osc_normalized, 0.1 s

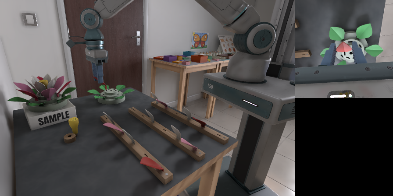R 638 -207 892, -2 0 -100, 25 -97 0, 35. Base. Camera 699 497 1080, -35 -86 -37, -93 36 2

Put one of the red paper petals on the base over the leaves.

[0.013, -0.028, -0.032, 0.000, 0.000, 0.000, 0.38, 0.000, 0.000, 0.000]
